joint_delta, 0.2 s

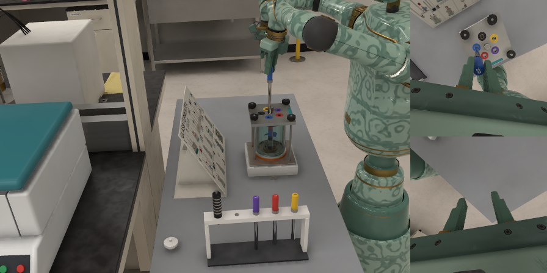R joints 106 75 -94 117 -123 117 -58, 389 -366 340, 0 0 -100, 88 -48 0, 44. L joints 119 10 -97 95 135 -94 71, 427 -36 410, 13 -11 -98, -65 -76 0, 17. Torso joints 399. Base. Camera 616 1402 982, 3 -87 -50, -100 0 -6

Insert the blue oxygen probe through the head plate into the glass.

L494502496513482511506483 B500500500
